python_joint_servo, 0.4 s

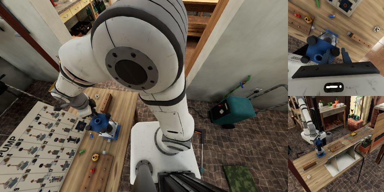R joints -71 16 116 0 48 138, 206 421 270, 0 0 -100, 92 39 0, 35. Torso joints 532. Base. Camera -9 146 788, 52 -3 -85, -5 -100 0
arm.servo_j([-1.236, 0.283, 2.030, 0.002, 0.832, 2.408])
arm.gripper.move(0.035)
torso.move(0.532)
base.move(0.000, 0.000, 0.000)

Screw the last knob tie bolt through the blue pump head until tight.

arm.servo_j([-1.238, 0.283, 2.031, -0.003, 0.831, 1.512])
